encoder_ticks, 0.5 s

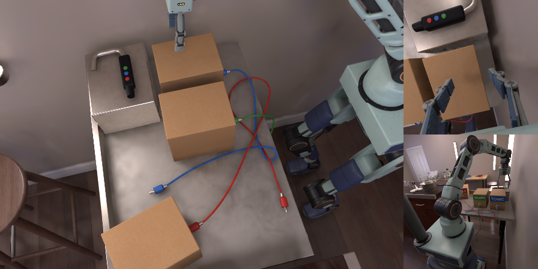R joints 15 37 -24 70 19 70 -38, 571 -289 1085, 13 -1 -99, -2 -100 1, 82. Torso joints 370. Base. Camera 638 401 1853, -7 -42 -90, -97 25 -4
2224,2465,1779,2845,2259,2845,1611,82,370,0,0,2048

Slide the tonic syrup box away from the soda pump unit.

2217,2648,1807,2524,2273,2978,1731,85,370,0,0,2048
